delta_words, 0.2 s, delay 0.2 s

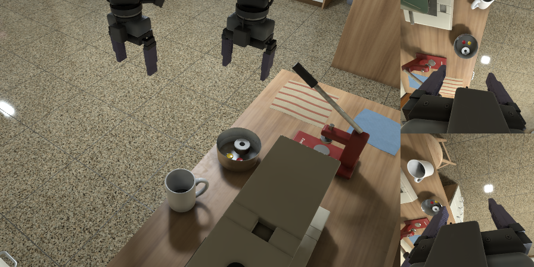R -164 455 686, 0 100 0, -82 0 57, 94. L 107 445 650, 0 100 0, -82 0 57, 94. Base. Camera 769, 0 72 69, 100 1 0

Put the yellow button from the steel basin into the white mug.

R down 42 L down 41 B500500500
